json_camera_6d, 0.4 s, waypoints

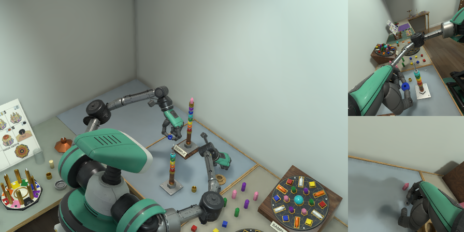R 235 257 2022, -9 63 77, 97 -12 21, 16, tips 17 25 106, 17 68 108, 6 43 74, -9 40 66, -22 39 60. L -18 107 1808, -21 89 40, -83 -38 41, 8, tips 18 -30 106, 18 -62 108, 6 -44 67, -9 -41 60, -21 -41 54. Base. Camera 2257, 4 -77 -64
{"right": {"position": [0.235, 0.257, 2.022], "rotation": [-0.223, -0.765, 0.604, 0.971, -0.119, 0.208], "gripper": 0.016, "thumb": [0.017, 0.025, 0.106], "index": [0.017, 0.068, 0.108], "middle": [0.006, 0.043, 0.074], "ring": [-0.009, 0.040, 0.066], "little": [-0.022, 0.039, 0.060]}, "left": {"position": [-0.018, 0.107, 1.808], "rotation": [-0.517, 0.250, -0.819, -0.830, -0.379, 0.408], "gripper": 0.008, "thumb": [0.018, -0.030, 0.106], "index": [0.018, -0.062, 0.108], "middle": [0.006, -0.044, 0.067], "ring": [-0.009, -0.041, 0.060], "little": [-0.021, -0.041, 0.054]}, "base": [0.000, 0.000, 0.000]}

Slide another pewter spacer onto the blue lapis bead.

{"right": {"position": [0.234, 0.257, 2.021], "rotation": [-0.223, -0.765, 0.604, 0.971, -0.119, 0.208], "gripper": 0.016, "thumb": [0.017, 0.025, 0.106], "index": [0.017, 0.068, 0.108], "middle": [0.006, 0.044, 0.074], "ring": [-0.009, 0.040, 0.066], "little": [-0.021, 0.039, 0.059]}, "left": {"position": [-0.008, 0.107, 1.730], "rotation": [-0.600, 0.210, -0.772, -0.765, -0.434, 0.476], "gripper": 0.005, "thumb": [0.018, -0.032, 0.105], "index": [0.018, -0.059, 0.107], "middle": [0.006, -0.044, 0.067], "ring": [-0.010, -0.041, 0.060], "little": [-0.021, -0.041, 0.053]}, "base": [0.000, 0.000, 0.000]}
